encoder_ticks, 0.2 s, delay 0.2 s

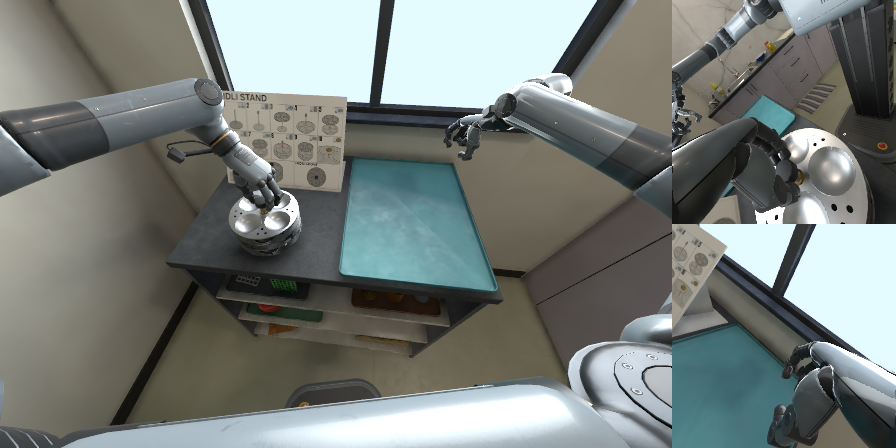R joints 57 81 -52 86 90 -53 18, 675 -405 177, -1 17 -99, 100 6 0, 22, tips 17 20 107, 26 73 109, 6 43 74, -13 40 67. L joints 86 64 -80 90 136 -76 -79, 549 143 148, 1 0 -100, 44 90 1, 35, tips 17 -21 123, 26 -72 124, 6 -72 124, -13 -42 58. Torso joints 654. Base. Head -5 50. Camera 127 -7 545, 64 -6 -77, -9 -100 0
2692,2972,1456,3032,3076,1446,2258,22,17,20,107,26,73,109,6,43,74,-13,40,67,3027,2777,1136,3077,3593,1186,1149,35,17,-21,123,26,-72,124,6,-72,124,-13,-42,58,654,0,0,2048,1989,2617

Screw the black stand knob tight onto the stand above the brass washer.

2691,2974,1456,3034,3076,1447,2259,22,17,20,108,26,73,109,6,44,74,-13,40,67,3069,2903,1057,3263,3503,1463,1519,37,17,-20,123,26,-73,124,6,-73,124,-13,-40,66,655,0,0,2048,1989,2617
